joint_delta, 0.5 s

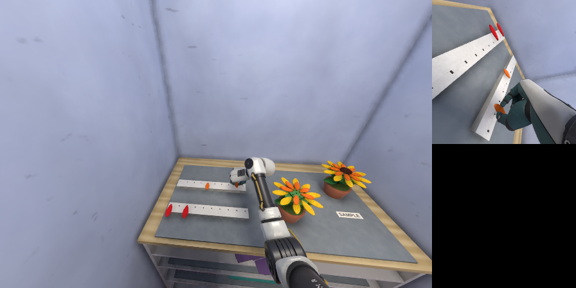R joints 35 10 80 39 -84 -80, 614 -225 79, 39 -11 -91, 26 96 0, 4, tips 15 32 124, 16 59 126, 7 44 67, -10 41 60, -21 40 54. Torso joints 393. Base. Head -10 31. Camera 88 -19 678, 84 -15 -53, -17 -99 0

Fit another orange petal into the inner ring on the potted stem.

R453552697475431702496t501506498i501494498m500500500r500500500l501500500 B500500500 E500500
